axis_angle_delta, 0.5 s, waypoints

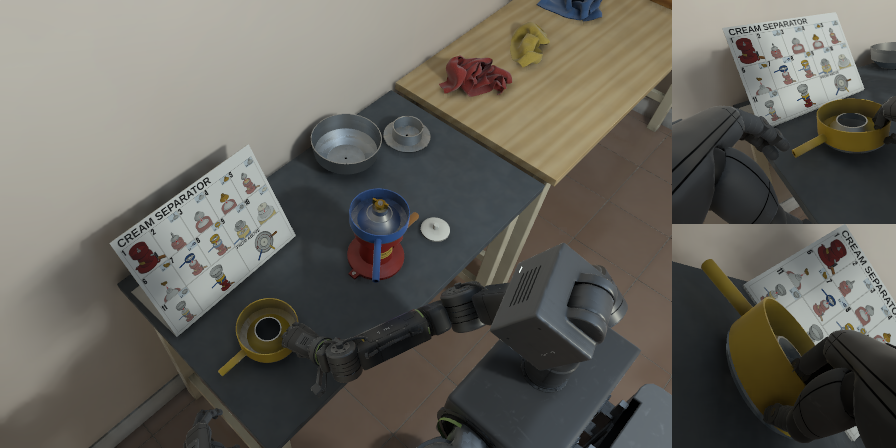R 527 114 827, 38 -9 -92, 90 25 35, 0, tips 13 33 104, 19 43 105, 4 43 104, -10 47 102, -23 56 91. L 443 360 941, 3 -61 -79, -97 17 -17, 64, tips 13 -1 104, 19 -78 105, 5 -78 105, -8 -34 56, -18 -32 50. Base. Camera 25 467 2117, 43 -43 -80, -71 -71 0

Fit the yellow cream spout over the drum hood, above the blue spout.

right position: -1.5 -0.5 9.8; rotation: 0.01 -0.03 1.00 18.0; thumb: 0.3 2.7 -1.5; index: -0.2 -1.4 -0.7; middle: 0.0 -0.6 -0.4; ring: 0.1 -0.4 -0.2; little: 0.0 -0.1 0.0
left position: 0.0 0.0 0.0; rotation: 0.97 -0.22 0.09 0.1; gripper: 6.4; thumb: -0.1 0.0 0.0; index: 0.0 0.0 0.0; middle: 0.0 0.0 0.0; ring: 0.0 0.0 0.0; little: 0.0 0.0 0.0
base: 0.0 0.0 0.0
